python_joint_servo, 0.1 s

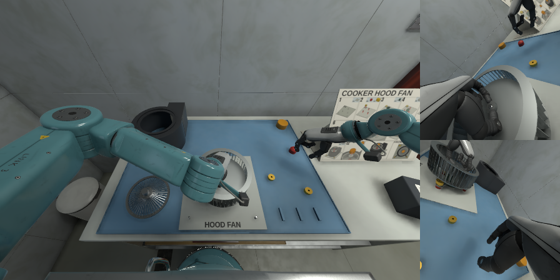R joints 52 76 -50 102 100 -55 -36, 471 -358 903, 0 0 -100, 63 78 0, 19, tips 15 23 124, 16 71 125, 6 43 74. L joints 88 12 -101 125 35 -90 100, 379 -38 896, 3 -4 -100, -96 29 -4, 9, tips 18 -29 107, 20 -61 109, 7 -45 63. Torso joints 279. Base. Head 0 49. Camera 158 0 1331, 66 0 -75, 0 -100 0
right.servo_j([0.909, 1.332, -0.881, 1.781, 1.742, -0.954, -0.625])
right.gripper.move(0.019)
right.move_thumb(0.015, 0.023, 0.124)
right.move_index(0.016, 0.071, 0.125)
right.move_middle(0.006, 0.043, 0.074)
left.servo_j([1.538, 0.217, -1.763, 2.186, 0.610, -1.565, 1.744])
left.gripper.move(0.009)
left.move_thumb(0.018, -0.029, 0.107)
left.move_index(0.020, -0.061, 0.109)
left.move_middle(0.007, -0.045, 0.063)
torso.move(0.279)
base.move(0.000, 0.000, 0.000)
head.move(0.000, 0.851)

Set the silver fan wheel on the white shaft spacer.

right.move_thumb(0.014, 0.022, 0.124)
right.move_index(0.016, 0.072, 0.125)
left.servo_j([1.529, 0.217, -1.771, 2.181, 0.598, -1.560, 1.745])
left.gripper.move(0.000)
left.move_thumb(0.018, -0.036, 0.103)
left.move_index(0.021, -0.049, 0.101)
head.move(-0.003, 0.852)
